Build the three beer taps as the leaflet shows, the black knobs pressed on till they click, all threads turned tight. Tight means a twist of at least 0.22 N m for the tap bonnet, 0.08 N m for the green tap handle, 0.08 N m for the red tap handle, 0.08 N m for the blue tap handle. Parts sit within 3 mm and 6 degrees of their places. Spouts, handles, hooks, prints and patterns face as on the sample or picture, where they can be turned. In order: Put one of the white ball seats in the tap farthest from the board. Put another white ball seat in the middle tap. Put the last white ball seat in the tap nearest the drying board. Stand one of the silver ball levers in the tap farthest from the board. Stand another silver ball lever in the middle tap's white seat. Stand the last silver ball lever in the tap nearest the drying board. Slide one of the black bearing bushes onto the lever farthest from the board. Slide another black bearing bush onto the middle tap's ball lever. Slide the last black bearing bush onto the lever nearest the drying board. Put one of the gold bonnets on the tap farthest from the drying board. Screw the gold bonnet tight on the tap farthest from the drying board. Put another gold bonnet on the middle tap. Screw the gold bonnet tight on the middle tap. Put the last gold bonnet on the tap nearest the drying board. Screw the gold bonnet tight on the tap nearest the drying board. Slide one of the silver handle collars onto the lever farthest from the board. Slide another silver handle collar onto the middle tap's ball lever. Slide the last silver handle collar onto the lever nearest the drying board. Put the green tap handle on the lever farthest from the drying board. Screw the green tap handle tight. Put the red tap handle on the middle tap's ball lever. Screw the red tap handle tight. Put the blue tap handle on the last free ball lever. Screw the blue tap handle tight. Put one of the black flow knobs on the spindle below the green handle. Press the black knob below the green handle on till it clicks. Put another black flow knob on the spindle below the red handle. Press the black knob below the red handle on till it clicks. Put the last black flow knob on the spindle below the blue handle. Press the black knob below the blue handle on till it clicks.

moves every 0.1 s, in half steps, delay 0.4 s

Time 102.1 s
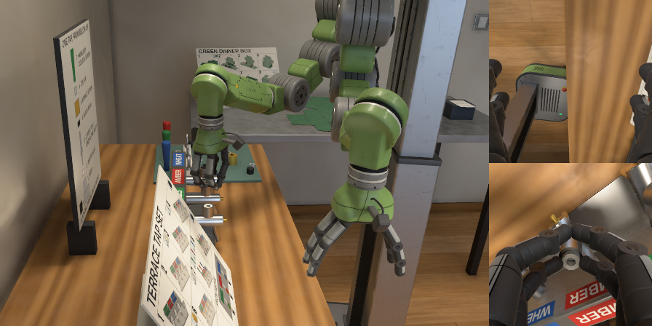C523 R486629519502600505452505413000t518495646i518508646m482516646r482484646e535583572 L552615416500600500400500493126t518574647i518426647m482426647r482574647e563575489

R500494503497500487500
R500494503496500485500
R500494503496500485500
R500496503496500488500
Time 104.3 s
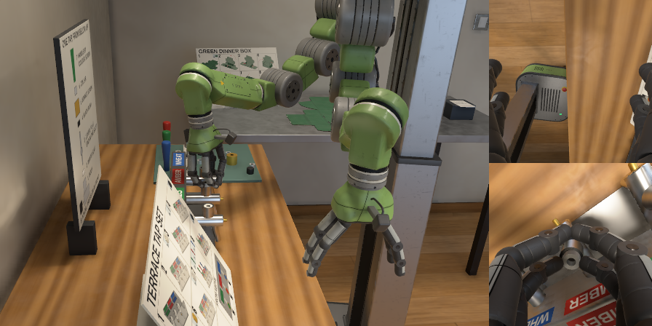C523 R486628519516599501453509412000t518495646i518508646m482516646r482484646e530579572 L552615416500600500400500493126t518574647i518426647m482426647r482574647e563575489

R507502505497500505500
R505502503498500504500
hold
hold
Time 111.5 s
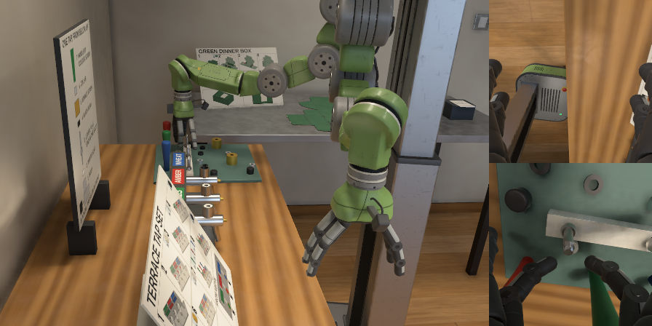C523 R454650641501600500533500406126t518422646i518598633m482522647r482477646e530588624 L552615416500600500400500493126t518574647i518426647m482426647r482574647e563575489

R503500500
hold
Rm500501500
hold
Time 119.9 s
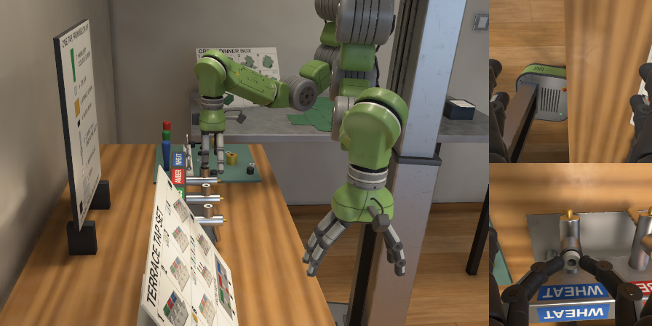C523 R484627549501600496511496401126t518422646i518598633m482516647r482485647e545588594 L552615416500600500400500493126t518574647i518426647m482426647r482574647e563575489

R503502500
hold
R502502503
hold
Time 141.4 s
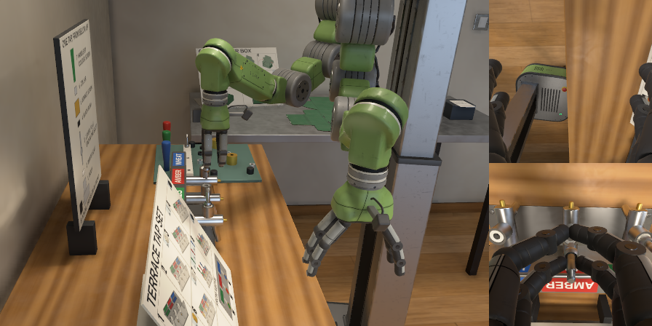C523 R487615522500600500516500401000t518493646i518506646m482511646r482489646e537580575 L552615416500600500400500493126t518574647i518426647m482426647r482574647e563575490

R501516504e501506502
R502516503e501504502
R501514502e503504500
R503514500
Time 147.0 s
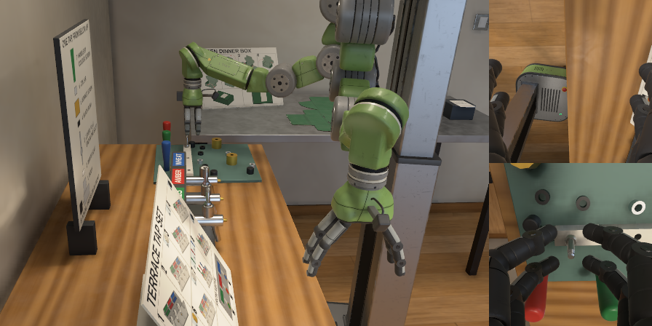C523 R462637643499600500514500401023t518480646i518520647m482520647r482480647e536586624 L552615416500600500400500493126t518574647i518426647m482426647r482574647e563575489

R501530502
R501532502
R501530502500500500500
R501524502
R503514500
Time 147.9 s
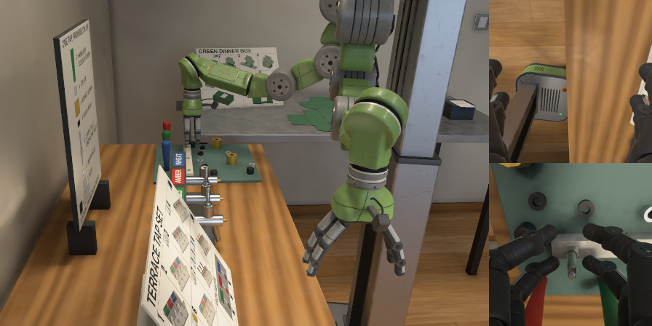C523 R462647643500600500514500401023t518480646i518520647m482520647r482480647e536589624 L552615417500600500400500493126t518574647i518426647m482426647r482574647e563575489

hold
Rt500505500i500495500r500505500
Rt500505500i500494500m500494500r500506500
Rt500505500i500495500m500494500r500505500
Rt500505500i500494500m500494500r500505500
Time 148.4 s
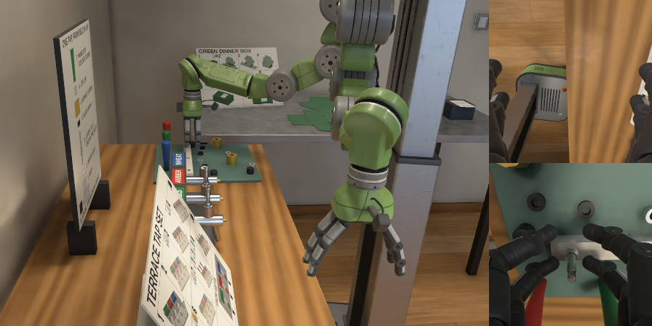C523 R462647643500600500514500401020t518482646i518518647m482518647r482481647e537589624 L552615416500600500400500493126t518574647i518426647m482426647r482574647e563575489

Rt500505500i500494500m500494500r500506500
Rt500505500i500494499m500499499r500501499
Rt500505500i500494500r500501499
Rt500501499i500497498m500493497r500506497
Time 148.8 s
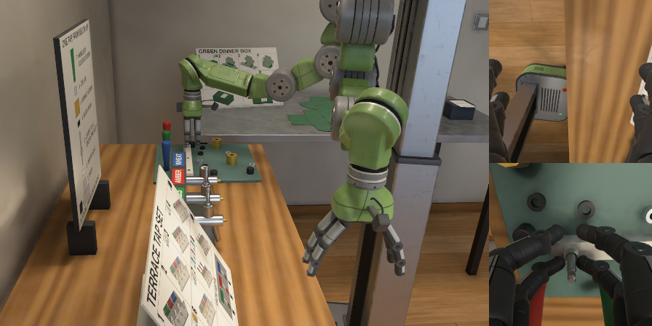C523 R462647643500600500514500401007t518489646i518512647m482512647r482487647e537589624 L552615416500600500400500493126t518574647i518426647m482426647r482574647e563575489

R501498502t500506497i500490495m500485495r500514495
R501494502t500502498i500495497m500491497r500508497
R503486500r500508498
R503474500
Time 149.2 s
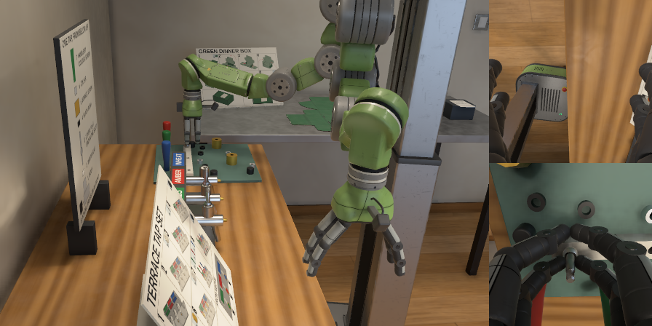C523 R462647643500600500514500401000t518493647i518507647m482511647r482488647e537589624 L552615416500600500400500493126t518574647i518426647m482426647r482574647e563575489

R501468502t500502499m500492497
R500468500
R501478502
R501490502
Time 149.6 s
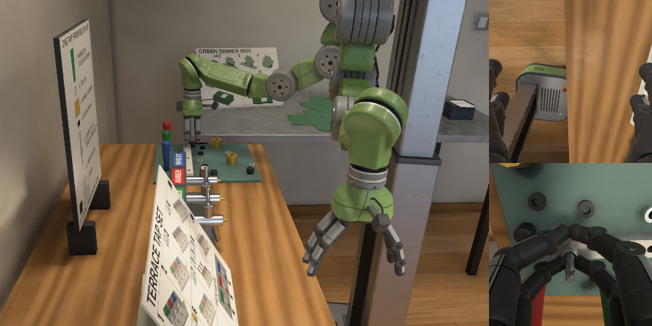C523 R462644643500600500514500401000t518493646i518506646m482510647r482488647e537589624 L552615416500600500400500493126t518574647i518426647m482426647r482574647e563575489

hold
hold
R503490495
R506482482
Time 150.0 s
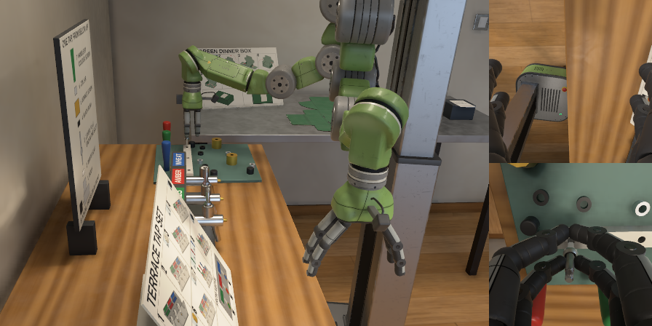C523 R462640643500600500514500401000t518493646i518506646m482510647r482488648e536587624 L552615416500600500400500493126t518574647i518426647m482426647r482574647e563575489

R513476459
R519472434
R522466411
R526466398
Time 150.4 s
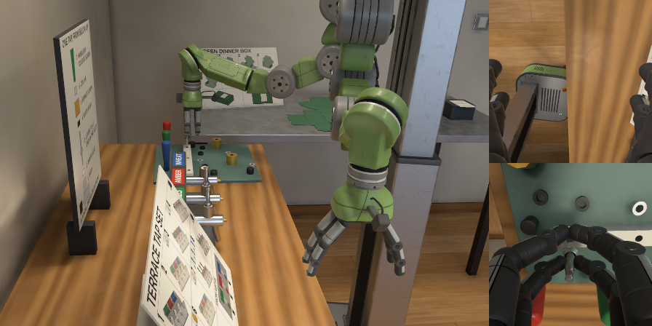C523 R463637640500600500514500401000t518493646i518506646m482510647r482488648e537587623 L552615417500600500400500493126t518574647i518426647m482426647r482574647e563575489

R530468392499498498500
R528468391
R527468389
R529470388
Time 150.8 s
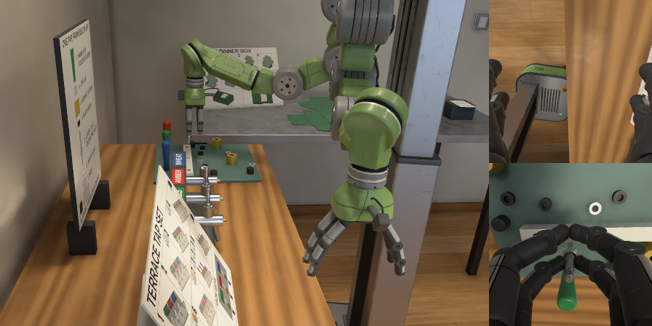C523 R467631623499600500514500401000t518493646i518506646m482510647r482488648e542586617 L552615416500600500400500493126t518574647i518426647m482426647r482574647e563575489

R530472390
R528472391
R527472389499498498500
R527472389
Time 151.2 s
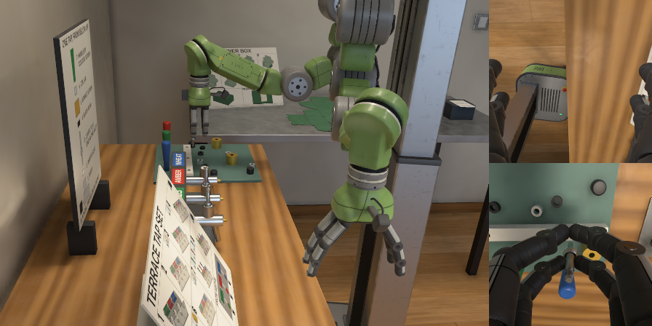C523 R473624598500600500515500401000t518493646i518506646m482510647r482488648e545585610 L552615416500600500400500493126t518574647i518426647m482426647r482574647e563575489

R528474391
R528476394
R525482409t500502499i500497499
R521490427498498501500
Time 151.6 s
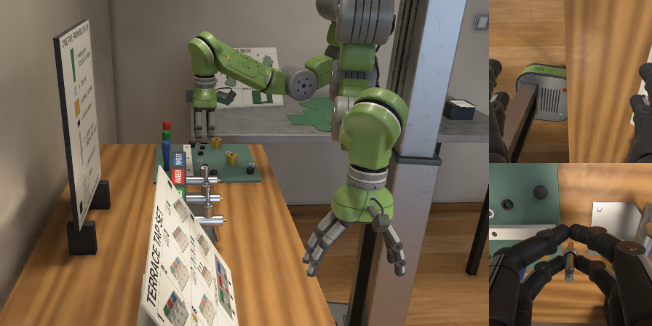C523 R478618573500600501516501401000t518493646i518506646m482510647r482488648e545582602 L552615416500600500400500493126t518574647i518426647m482426647r482574647e563575489

R514498453
R508504478
R505504493
hold
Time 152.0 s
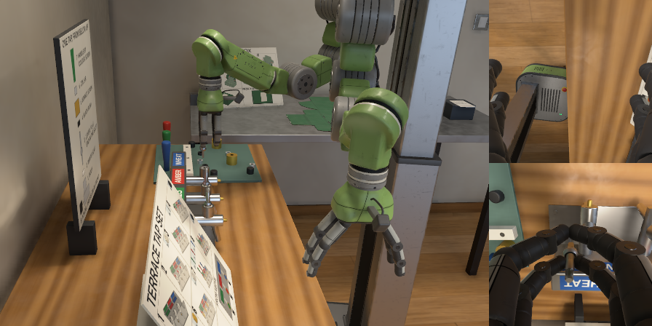C523 R484615551500600501516501401000t518493646i518506646m482510647r482488648e543579593 L552615416500600500400500493126t518574647i518426647m482426647r482574647e563575489

hold
hold
R501508502501500502500
R501516502504498502500
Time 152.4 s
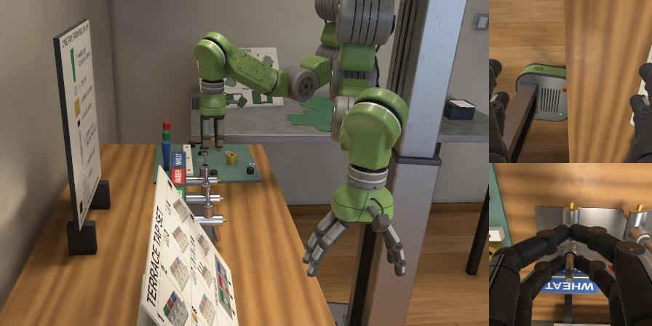C523 R484616549500600500516500401000t518493646i518506646m482510647r482488648e543580592 L552615416500600500400500493126t518574647i518426647m482426647r482574647e563575489

R503520500504496502500
R503518500e503506498
R501514502e503502500
R502514503e503504500
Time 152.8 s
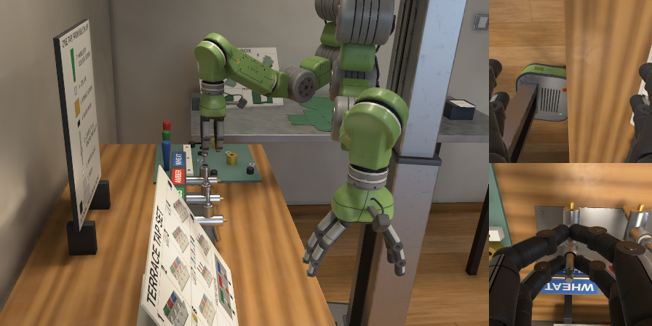C523 R484618549499600502518502402000t518493646i518506646m482510647r482488648e543582591 L552615416500600500400500493126t518574647i518426647m482426647r482574647e563575489

R502514503e503504500
R502514503e503504500
R502514503e502506499
R501514502e503506500
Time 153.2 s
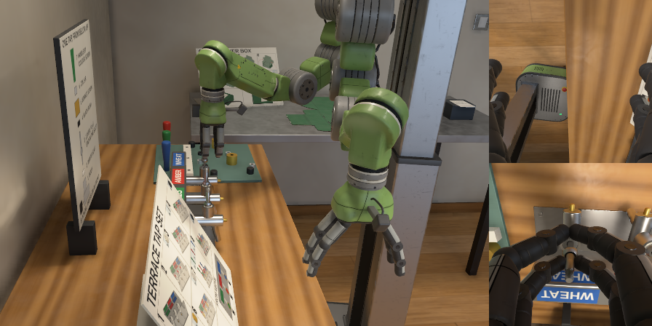C523 R484621549499600502518503402000t518493646i518506646m482510647r482488648e543583592 L552615416500600500400500493126t518574647i518426647m482426647r482574647e563575489

hold
hold
R502500503
hold
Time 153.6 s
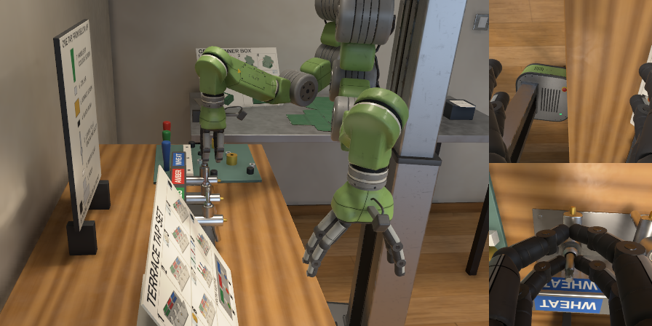C523 R484625549499600502518503402000t518493646i518506646m482510647r482488648e544584592 L552615416500600500400500493126t518574647i518426647m482426647r482574647e563575489

hold
hold
Rt500501499i500498498m500494497r500506497
Rt500495500i500505500m500501499r500500498
Rt500488500i500513500m500509499r500493499
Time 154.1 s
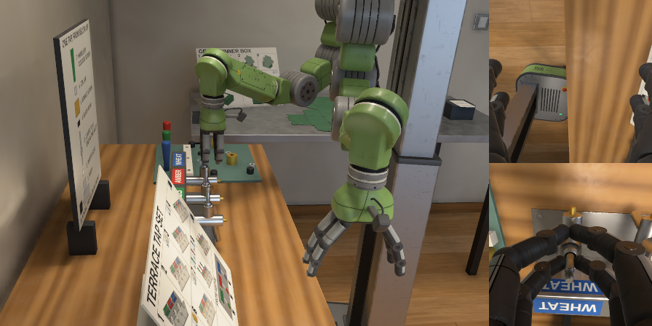C523 R484625549499600502518502402000t518493646i518506646m482510647r482488648e544584592 L552615416500600500400500493126t518574647i518426647m482426647r482574647e563575489

Rt500487501i500515501m500511500r500490500
Rm500511500r500490500
Rm500506500r500494500
Rr500498500
hold
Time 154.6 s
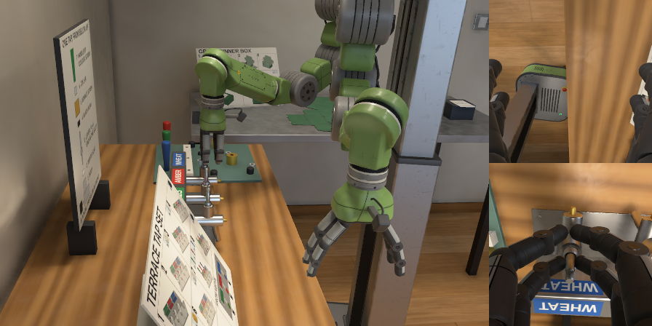C523 R484625549499600502518502402011t518485646i518512646m482514646r482486646e544584592 L552615416500600500400500493126t518574647i518426647m482426647r482574647e563575489

R503490500
R503478500
R503458500
R504432502
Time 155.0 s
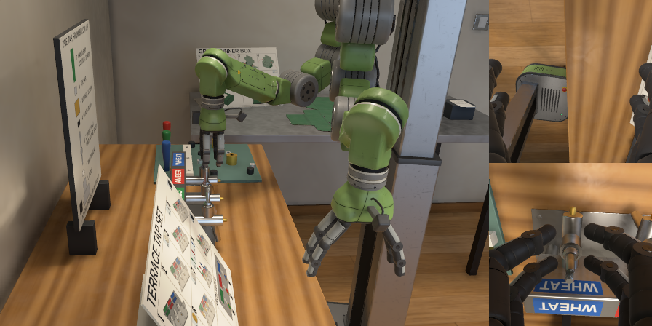C523 R484625549499600502518502402026t518479647i518521647m482522647r482478647e544584592 L552615416500600500400500493126t518574647i518426647m482426647r482574647e563575489

R501428512
R501446530
R497476554
R494512579500502500500
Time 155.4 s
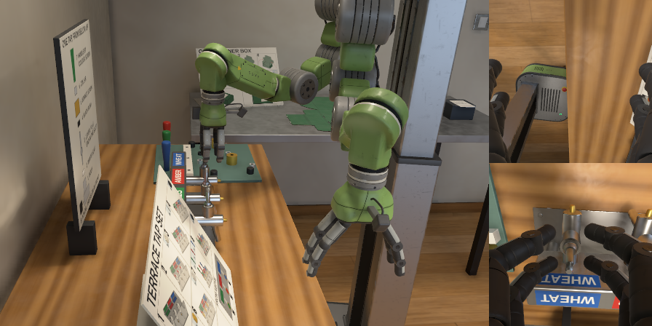C523 R484618549499600502518502402026t518479647i518521647m482522647r482478647e544579592 L552615416500600500400500493126t518574647i518426647m482426647r482574647e563575489

R490538597
R488550611
R489552616
R489554616500502500500
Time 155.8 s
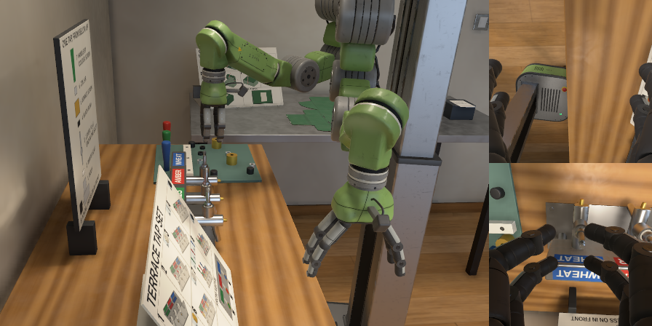C523 R484610557498600502518502402026t518479647i518521647m482522647r482478647e546575597 L552615416500600500400500493126t518574647i518426647m482426647r482574647e563575489

R488554614
R489552616500502500500
R489552616
R489554616500502500500
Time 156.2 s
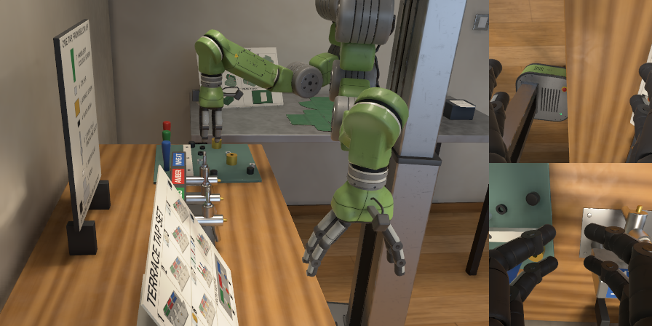C523 R481622584499600501517501401026t518479647i518521647m482522647r482478647e551583607 L552615416500600500400500493126t518574647i518426647m482426647r482574647e563575489

R488554614
R488552614
R489550608500502500500
R491544599
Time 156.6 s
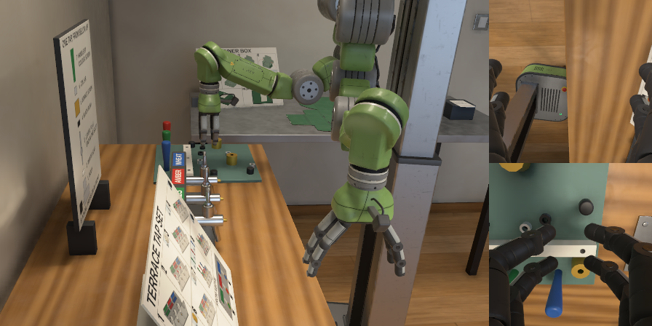C523 R478633606499600500516500401026t518479647i518521647m482522647r482478647e553589613 L552615416500600500400500493126t518574647i518426647m482426647r482574647e563575489

R494534576
R496522549
R497510525
R500502510
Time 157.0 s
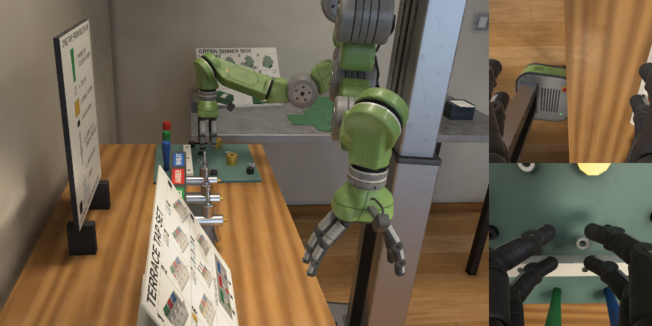C523 R476644630500600499515499401026t518479647i518521647m482522647r482478647e550592619 L552615416500600500400500493126t518574647i518426647m482426647r482574647e563575489

hold
hold
Re499458498
hold
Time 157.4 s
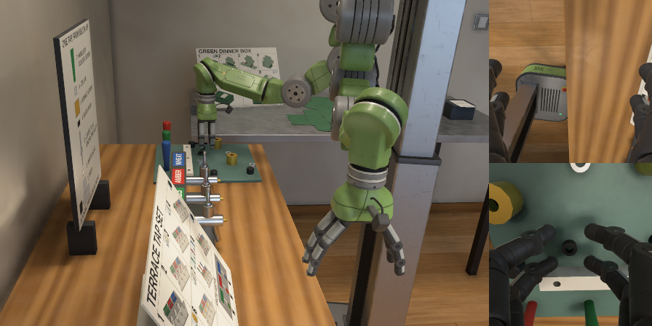C523 R475648640500600499515499401026t518479647i518521647m482522647r482478647e549593621 L552615417500600500400500493126t518574647i518426647m482426647r482574647e563575489

hold
R501514502
R501528502
R503530500
R503526500
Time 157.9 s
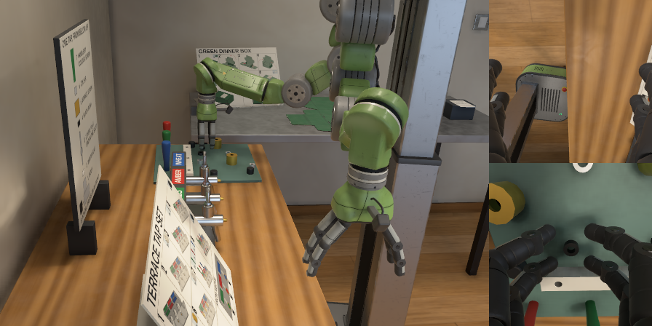C523 R475649640500600500515500401026t518479647i518521647m482522647r482478647e549593620 L552615417500600500400500493126t518574647i518426647m482426647r482574647e563575489

R501516502
hold
R503500500
hold
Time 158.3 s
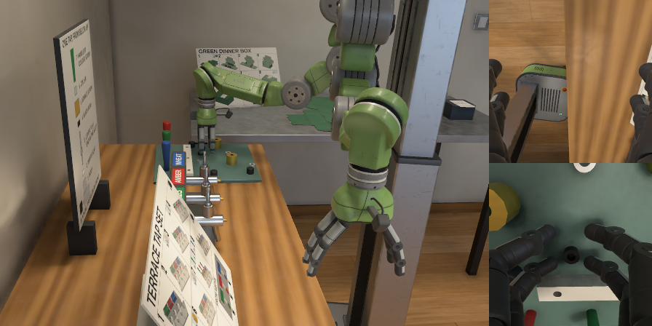C523 R475655640500600500514500401026t518479647i518521647m482522647r482478647e549595620 L552615416500600500400500493126t518574647i518426647m482426647r482574647e563575489

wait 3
R503500500
hold
hold
Rt500505500i500495500m500495500r500505500
hold
Rt500505500i500495500m500495500
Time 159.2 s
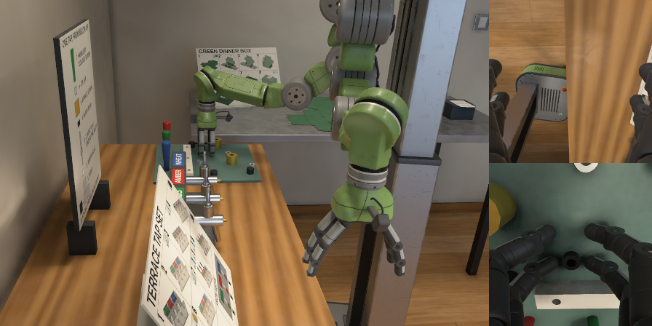C523 R475655640500600500515500401026t518479647i518521647m482522647r482478647e549595620 L552615416500600500400500493126t518574647i518426647m482426647r482574647e563575489

Rt500505500i500495500m500495500r500506500
Rt500505500i500495500m500495500r500506500
Rt500505500i500495500m500495500
Rt500505500i500495500m500500499r500502499
Rt500505500i500495500
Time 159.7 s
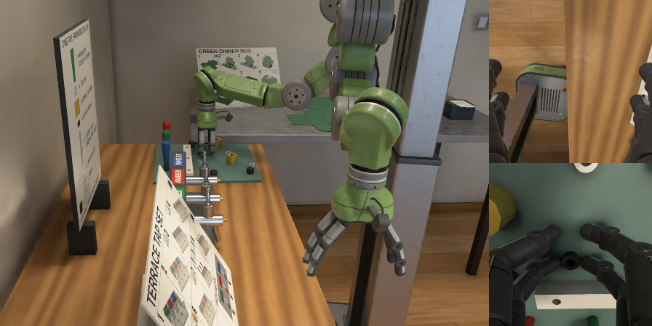C523 R475655640500600500514500401015t518485647i518516647m482516647r482481647e549595620 L552615417500600500400500493126t518574647i518426647m482426647r482574647e563575489

Rt500505500i500495500m500500499
Rt500505500i500495500
Rt500501499i500498499r500503499
Rt500504498i500493497m500493498r500509497
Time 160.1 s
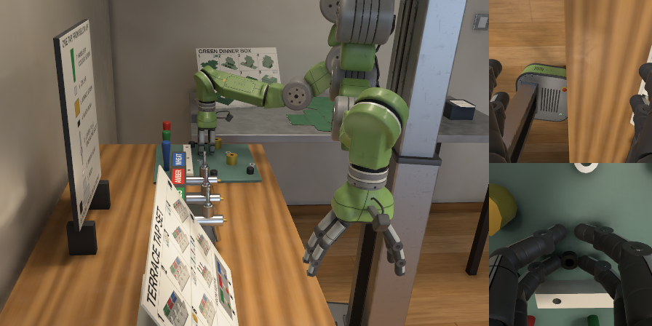C523 R475655640500600500514500401003t518491647i518510647m482516647r482481647e549595620 L552615416500600500400500493126t518574647i518426647m482426647r482574647e563575489

Rt500509495i500487493m500486495r500515494
Rt500511494i500485492m500483493r500518493
Rt500510495
R501496502r500516494
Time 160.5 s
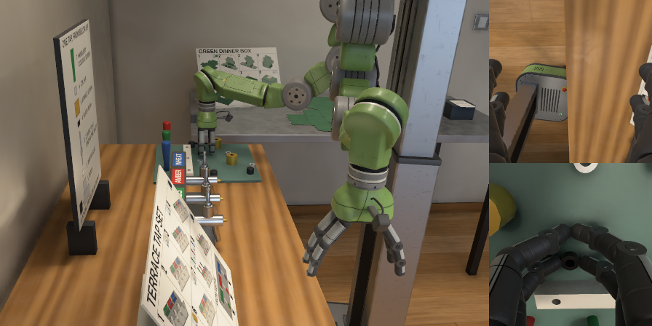C523 R475656640500600500515500401000t518494646i518507646m482516646r482482647e549595620 L552615416500600500400500493126t518574647i518426647m482426647r482574647e563575489

R501488502
R501474502
R501466502r500515494
R503468500
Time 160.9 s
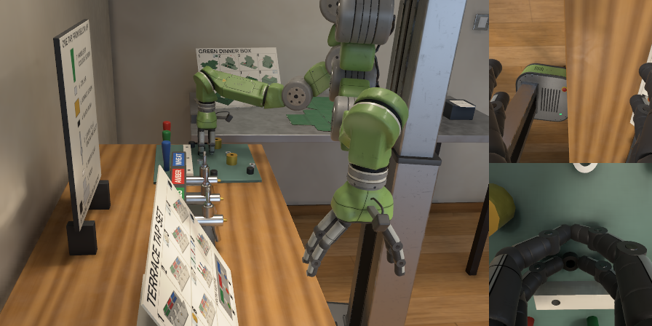C523 R475655640500600500515500401000t518495646i518506646m482515646r482485646e549595620 L552615416500600500400500493126t518574647i518426647m482426647r482574647e563575489

R503478500t500503499i500495498m500494498r500506498
Rt500500499i500499499m500497499r500503499
R501498502t500500499
Rr500504499
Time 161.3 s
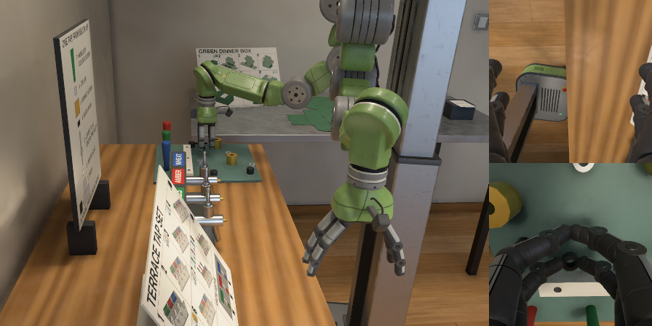C523 R475649640500600500514500401000t518495646i518506645m482515646r482485646e549594620 L552615416500600500400500493126t518574647i518426647m482426647r482574647e563575489

hold
hold
hold
R504490492
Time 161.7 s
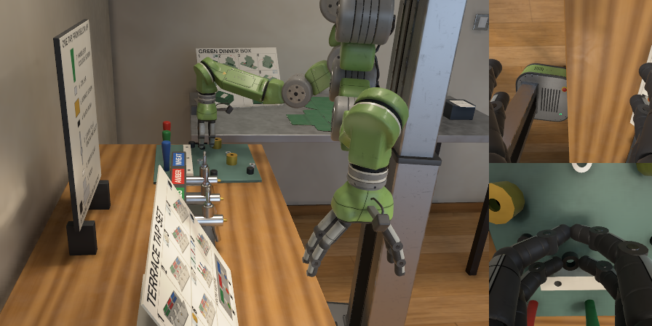C523 R475648640500600500515500401000t518493646i518507645m482516646r482484646e549593620 L552615416500600500400500493126t518574647i518426647m482426647r482574647e563575489

R508478478
R517470454t500502500
R525466425
R532464401t500503499i500497499
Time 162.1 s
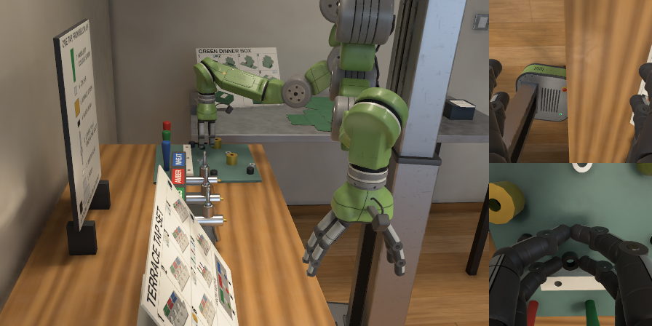C523 R475647638500600500514500401000t518493645i518507645m482516646r482484646e549593620 L552615417500600500400500493126t518574647i518426647m482426647r482574647e563575489

R534464389t500503499
R535466383
R534466382
R534468382
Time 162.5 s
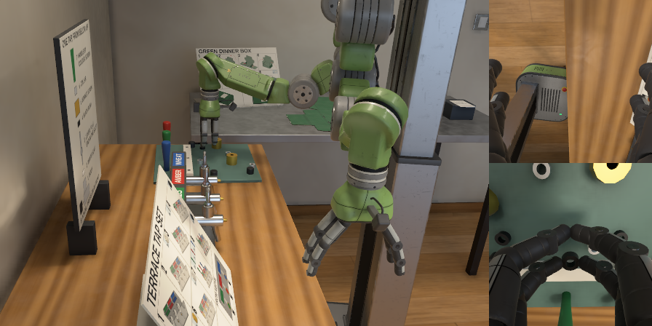C523 R479640624499600500514500401000t518494646i518507645m482516646r482484646e555592616 L552615416500600500400500493126t518574647i518426647m482426647r482574647e563575489

R531468381
R527466379e491480476 Le500502500
R523466377
R520466377
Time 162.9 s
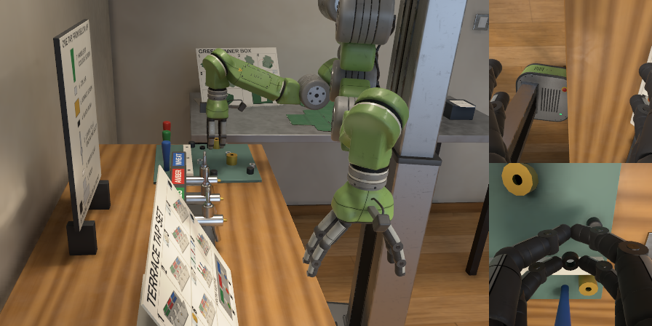C523 R487632594499600501514501401000t518494646i518507646m482516646r482484646e560591611 L552615416500600500400500493126t518574647i518426647m482426647r482574647e563575489

R517468377
R510466377
R507466377
R505466377
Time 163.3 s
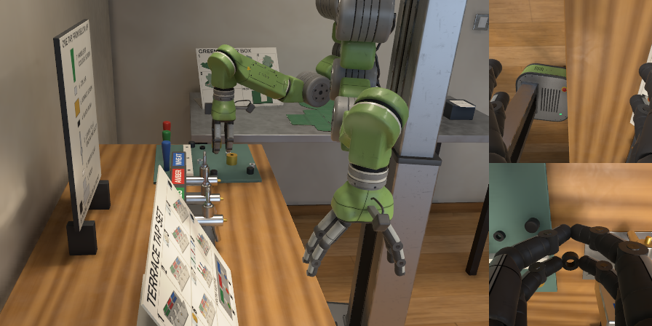C523 R492625567499600501514501401000t518494646i518507646m482516646r482484646e556587605 L552615416500600500400500493126t518574647i518426647m482426647r482574647e563575489

R500466378
R496464376
R495466374
R493466375
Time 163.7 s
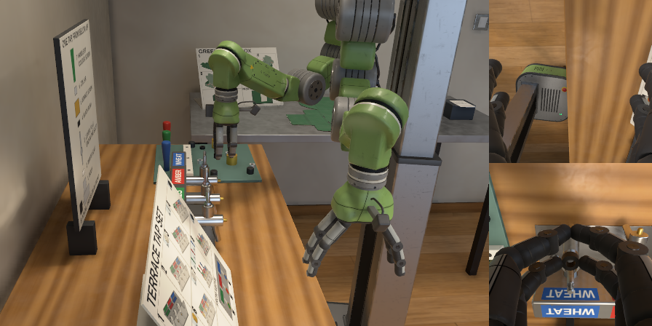C523 R493618540500600501514501401000t518494646i518507646m482516646r482484646e548582591 L552615416500600500400500493126t518574647i518426647m482426647r482574647e563575489

R494468380
R496474391
R497482408
R497494441
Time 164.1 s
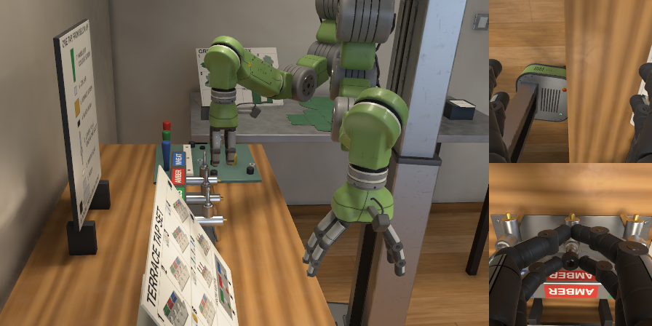C523 R492611512500600501514501401000t518494646i518507646m482516646r482484646e538574572 L552615416500600500400500493126t518574647i518426647m482426647r482574647e563575489

R500504472
R501504492
hold
R501496502
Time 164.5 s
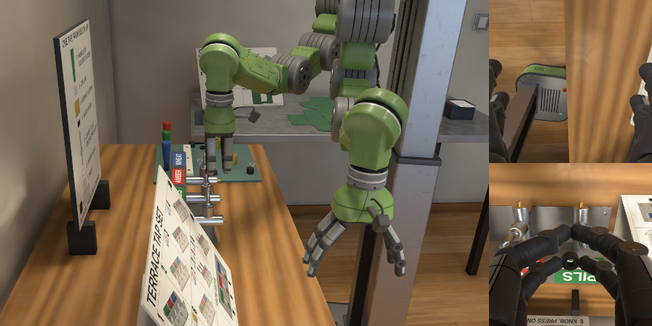C523 R491609496500600501514501401000t518494646i518507646m482516646r482484646e534565557 L552615416500600500400500493126t518574647i518426647m482426647r482574647e563575490

hold
hold
hold
hold
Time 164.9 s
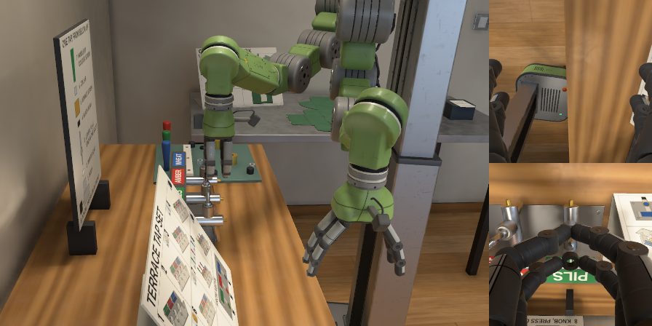C523 R491610494500600500514500401000t518494646i518507646m482516646r482484646e533565556 L552615417500600500400500493126t518574647i518426647m482426647r482574647e563575490

R501498504
hold
hold
hold
R501510502497500500500
